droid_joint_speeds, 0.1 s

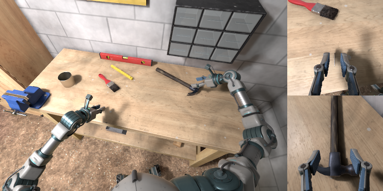R joints 43 65 -26 74 -81 67 -48, 589 -489 956, 55 46 -70, 64 -77 0, 65. L joints 40 46 -40 120 -132 65 18, 539 146 938, 60 -43 -67, -58 -81 -1, 24. Torso joints 347. Base. Head -13 54. Camera 85 -19 1640, 57 -13 -82, -22 -98 0

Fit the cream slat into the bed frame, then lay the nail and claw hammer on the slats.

[0.07, -0.23, -0.11, -0.15, -0.16, -0.10, -0.03, 0.42, -0.07, -0.06, -0.05, -0.12, -0.10, -0.12, -0.05, 0.77, 0.000, 0.000, 0.000, 0.00, 0.00, 0.00]
